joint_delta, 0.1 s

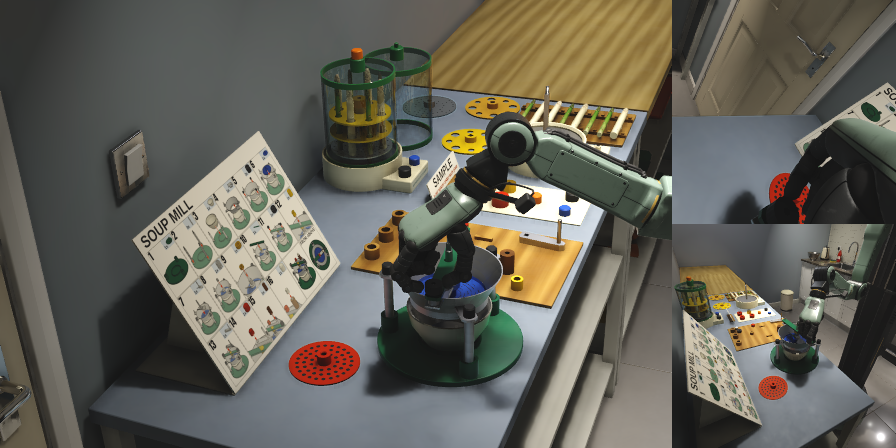R joints -20 4 113 14 -81 -21, 528 233 170, 2 2 -100, 73 68 3, 15, tips 23 33 129, 23 80 131, 8 52 89, -14 49 79. Torso joints 826. Base. Camera -66 1457 1059, 46 -74 -49, -87 -50 -6

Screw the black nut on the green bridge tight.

R537531460606452336501t500500500i500500500m500500499r500500500 B500500500
